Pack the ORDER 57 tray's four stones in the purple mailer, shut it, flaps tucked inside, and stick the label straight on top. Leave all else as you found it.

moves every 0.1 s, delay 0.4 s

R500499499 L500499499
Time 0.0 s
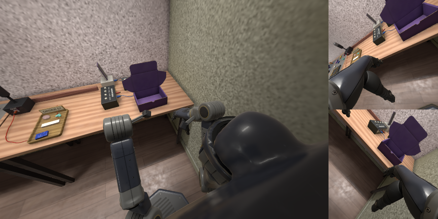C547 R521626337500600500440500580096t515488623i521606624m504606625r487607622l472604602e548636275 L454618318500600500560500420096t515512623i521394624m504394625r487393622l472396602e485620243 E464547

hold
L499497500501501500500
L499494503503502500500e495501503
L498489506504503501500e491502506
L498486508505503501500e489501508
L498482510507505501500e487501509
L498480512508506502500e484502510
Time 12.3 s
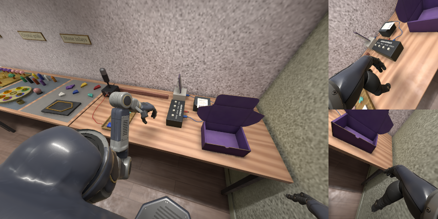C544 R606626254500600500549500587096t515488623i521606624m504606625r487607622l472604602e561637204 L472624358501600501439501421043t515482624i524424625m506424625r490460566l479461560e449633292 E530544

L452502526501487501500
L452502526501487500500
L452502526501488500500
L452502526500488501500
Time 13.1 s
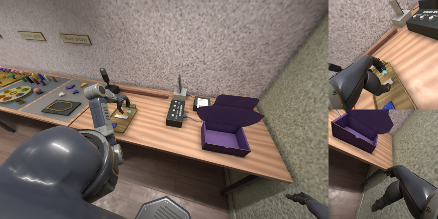C544 R606626254500600500549500587096t515488623i521606624m504606625r487607622l472604602e561637204 L429627381501600501472501404043t515482624i524424625m506424625r490460566l479461560e438625302 E530544

L499518500
L501507498
hold
hold
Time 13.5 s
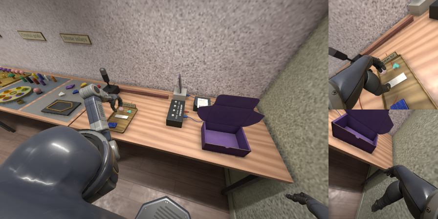C544 R606626254500600500549500587096t515488623i521606624m504606625r487607622l472604602e561637204 L418635387501600501482501402043t515482624i524424625m506424625r490460566l479461560e436624302 E530544

hold
hold
L501499499
L502499499
hold
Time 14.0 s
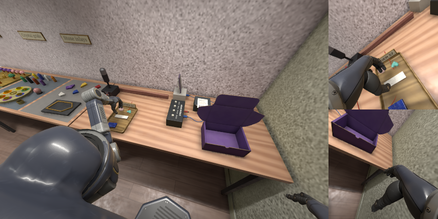C544 R606626254500600500549500587096t515488623i521606624m504606625r487607622l472604602e561637204 L418637387501600502482502402043t515482624i524424625m506424625r490460566l479461560e436625301 E530544

hold
L500501499
L500509499
L500518499
L501523499500499500500
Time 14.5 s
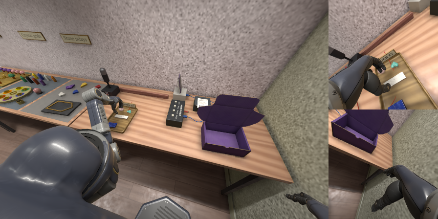C544 R606626254500600500549500587096t515488623i521606624m504606625r487607622l472604602e561637204 L418637387501600502482502402043t515482624i524424625m506424625r490460566l479461560e437625301 E530544

L501524499
L500522499
L500518499
L500515499
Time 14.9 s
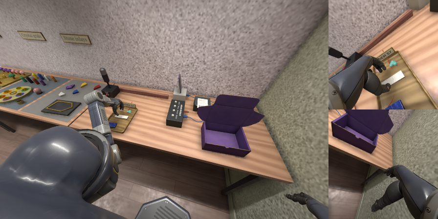C544 R606626254500600500549500587096t515488623i521606624m504606625r487607622l472604602e561637204 L418644388501600501482501402043t515482624i524424625m506424625r490460566l479461560e438627299 E530544

L500511499
hold
L501501499
Lt500496500i500504500m500504500
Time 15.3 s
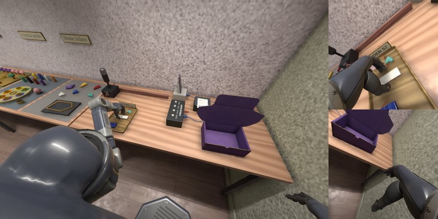C544 R606626254500600500549500587096t515488623i521606624m504606625r487607622l472604602e561637204 L418653387501600501483501402043t515482624i524424625m506424625r490460566l479461560e440629297 E530544

Lt500495500m500505500
L500500499i500504500
Lt500495500i500504500m500505500
Lt500496500i500504500m500505500
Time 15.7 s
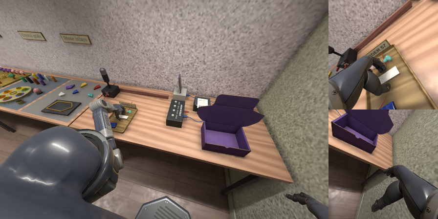C544 R606626254500600500549500587096t515488623i521606624m504606625r487607622l472604602e561637204 L418654388500600501483502402042t515482624i524425625m506425625r490460566l479461560e441629296 E530544

Lt500496500i500504500m500505500
Lt500495500i500504500m500505500
Lt500495500i500504500m500505500
Lt500495500i500504500m500505500
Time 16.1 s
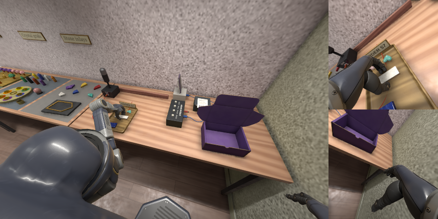C544 R606626254500600500549500587096t515488623i521606624m504606625r487607622l472604602e561637204 L418654388500600501483501402032t515478624i524431625m506431625r490460566l479461560e440629296 E530544

Lt500499500i500504500m501500500
Li500504500
Lt500495499i500501500m500502499
Lt501490498i499502499m499505499r500500498l500500498
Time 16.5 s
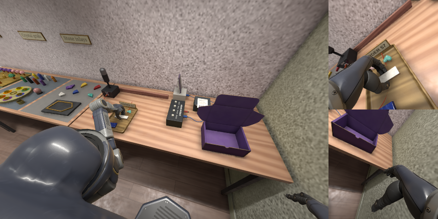C544 R606626254500600500549500587096t515488623i521606624m504606625r487607622l472604602e561637204 L418654388500600501483501402025t515476625i524435625m506436626r490460566l479461560e440629296 E530544

Lt501488498i499502499r500500497l501500497
Li499503499
Lm500505498r500500497l501499497
Li500504499r500500497
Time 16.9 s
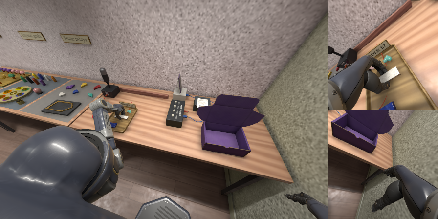C544 R606626254500600500549500587096t515488623i521606624m504606625r487607622l472604602e561637204 L418654388500600501483501402024t515475625i524436625m506437625r490460566l478461559e440629296 E530544

Ll500500498
Lr500500497l500500498
L500499499
L500493499r500499497l500499498
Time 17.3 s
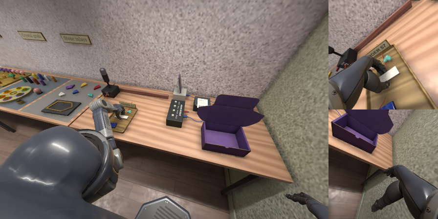C544 R606626254500600500549500587096t515488623i521606624m504606625r487607622l472604602e561637204 L418654388500600501483501402023t515474625i523436625m506437626r490460562l479460555e440629296 E530544

L500485499
L500475499
L500468499t500490498r500499498l500499498
L500461499
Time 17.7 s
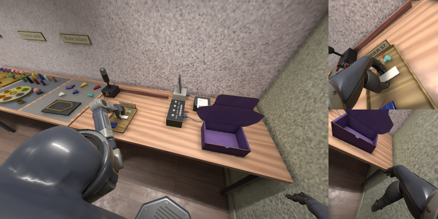C544 R606626254500600500549500587096t515488623i521606624m504606625r487607622l472604602e561637204 L418653387501600501483501402023t515474625i524436625m506437626r490460559l479460553e440629296 E530544

L501458498
L508458493500501500500r499499499
L517461486500503500500
L530473477500506500500e502503496
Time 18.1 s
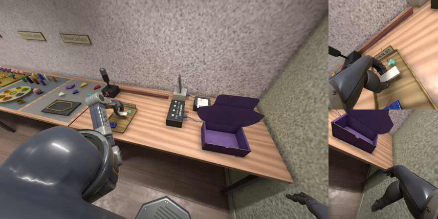C544 R606626254500600500549500587096t515488623i521606624m504606625r487607622l472604602e561637204 L418640387500600502483502402023t515474625i524436625m506437626r490458557l478458551e438627300 E530544

L539487469500508500500
L543494465500508500500
L544494465500508500500
L544494465499508499500
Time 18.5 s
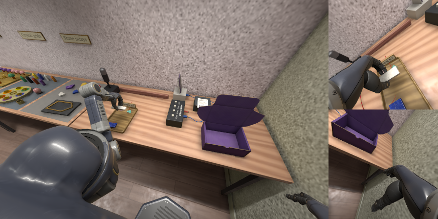C544 R606626254500600500549500587096t515488623i521606624m504606625r487607622l472604602e561637204 L426625382500600502478502402023t515474625i524436625m506437626r490458556l478458551e437625303 E530544

L543495465499508499500
L543495465499508500500
L544495466499509500500
L544495466500509499500
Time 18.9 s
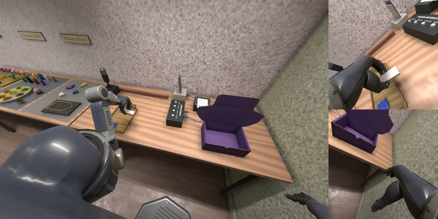C544 R606626254500600500549500587096t515488623i521606624m504606625r487607622l472604602e561637204 L445623367500600502467502406023t515474625i524436625m506437626r490458556l478458551e443631296 E530544

L543495465500508499500
L543495465499508500500
L544495467499508500500
L545495469500508499500
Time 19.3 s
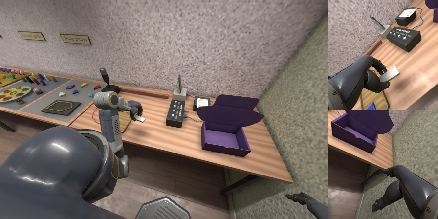C544 R606626254500600500549500587096t515488623i521606624m504606625r487607622l472604602e561637204 L464621353501600502455502411023t515474625i524436625m506437626r490458556l478458551e449634290 E530544

L546496471500509499500e506501501
L548497475499509500500e506499507
L550498479499509500500e509497511
L552500484500509499500e511496514
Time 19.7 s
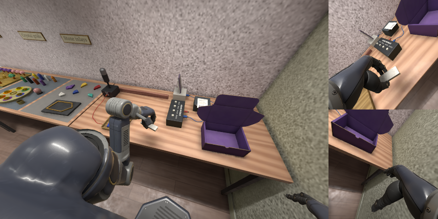C544 R606626254500600500549500587096t515488623i521606624m504606625r487607622l472604602e561637204 L484618339501600502445502417023t515474625i524436625m506437626r490458556l478458551e454636286 E530544

L553501489500509499500
L554501494500509499500
L554503499500509500500
L553504503500509500500
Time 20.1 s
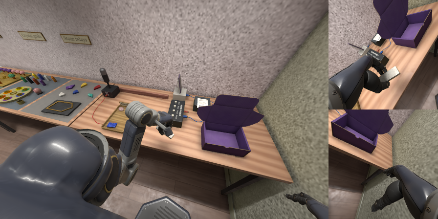C544 R606626254500600500549500587096t515488623i521606624m504606625r487607622l472604602e561637204 L506618330501600501434501425023t515474625i524436625m506437626r490458556l478458551e458634291 E530544

L553504506500509499500
L553505508500508498500
L553505508500508499500
L553505508501509499500
